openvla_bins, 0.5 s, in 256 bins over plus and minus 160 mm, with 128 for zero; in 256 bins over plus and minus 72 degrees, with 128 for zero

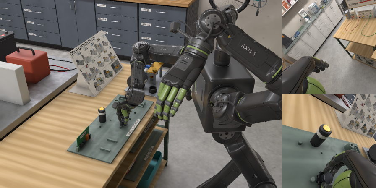R -87 137 1544, 2 86 50, -54 -42 73, 17, tips 16 32 123, 24 64 125, 5 64 125, -10 40 62, -21 39 56. L 88 28 798, 1 86 51, 74 -35 58, 96, tips 15 12 123, 21 -106 124, 4 -106 125, -13 -107 122, -28 -104 102. Base. Camera 939, -1 -86 -51

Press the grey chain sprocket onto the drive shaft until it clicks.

128 117 122 128 128 128 6 128 129 128 128 127 128 128 127 128 128 128 126 128 129 126 128 128 128 128 128 128 255 128 128 128 128 128 128 128 128 128 128 128 128 128 128 128 128 128 128
